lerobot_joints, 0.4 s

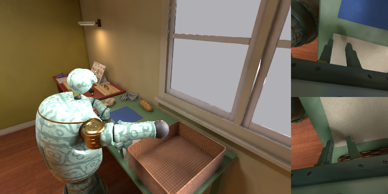R joints 100 32 -119 142 -139 95 -5, 275 -151 24, 0 -12 -99, 100 0 0, 33. L joints 64 36 -84 140 100 -122 51, 280 105 22, 1 -6 -100, 100 -1 1, 30. Torso joints 283. Base. Camera -99 -850 819, 56 71 -43, 79 -62 0
{"right_j1.pos": 99.8, "right_j2.pos": 31.7, "right_j3.pos": -119.0, "right_j4.pos": 141.8, "right_j5.pos": -139.0, "right_j6.pos": 94.6, "right_j7.pos": -5.4, "right_grip.pos": 30, "left_j1.pos": 63.7, "left_j2.pos": 36.3, "left_j3.pos": -83.8, "left_j4.pos": 140.5, "left_j5.pos": 99.9, "left_j6.pos": -121.6, "left_j7.pos": 50.6, "left_grip.pos": 27, "t1.pos": 283.4, "forward.pos": 0.0, "left.pos": 0.0, "turn_left.pos": 0.0}

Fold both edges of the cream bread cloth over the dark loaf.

{"right_j1.pos": 98.9, "right_j2.pos": 31.5, "right_j3.pos": -119.9, "right_j4.pos": 141.0, "right_j5.pos": -140.3, "right_j6.pos": 94.0, "right_j7.pos": -5.2, "right_grip.pos": 30, "left_j1.pos": 62.2, "left_j2.pos": 36.4, "left_j3.pos": -83.9, "left_j4.pos": 139.6, "left_j5.pos": 98.0, "left_j6.pos": -121.0, "left_j7.pos": 49.1, "left_grip.pos": 27, "t1.pos": 283.3, "forward.pos": 0.1, "left.pos": 0.1, "turn_left.pos": 0.0}
